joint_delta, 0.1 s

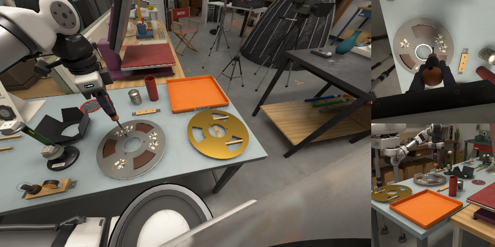R joints -78 115 63 111 56 103 -138, 610 92 188, 0 0 -100, 100 9 0, 31. Torso joints 525. Base. Camera 242 -28 452, 61 -23 -76, -36 -93 0

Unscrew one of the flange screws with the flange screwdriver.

R527459473498527545677490 T501 B500500500
